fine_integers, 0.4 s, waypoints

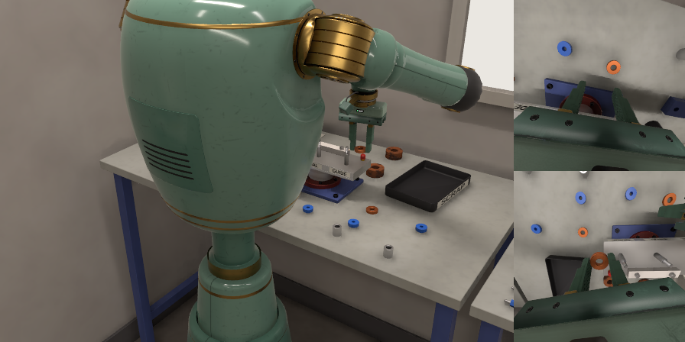R 401 -104 170, 0 -1 -100, -20 98 -1, 30. L 328 63 82, 0 0 -100, 0 100 0, 48. Base. Camera -816 -721 798, 70 55 -46, 61 -79 -3
40099,-10429,16969,3214,-31217,128,3026,32789,6272,8156,33,31395,-53,4792,0,0,0

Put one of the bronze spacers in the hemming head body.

42612,-5592,16845,139,-31403,87,0,30046,8908,3290,27,31398,-45,4792,-1,4,0
